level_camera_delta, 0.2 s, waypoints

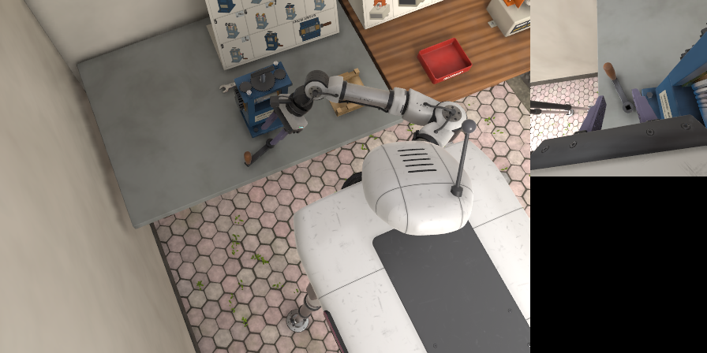R 1 1478 664, -57 76 -31, -47 0 88, 47. Base. Camera 1587, -1 94 34, 100 1 0

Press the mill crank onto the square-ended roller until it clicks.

R501538509500500500500 B500500500
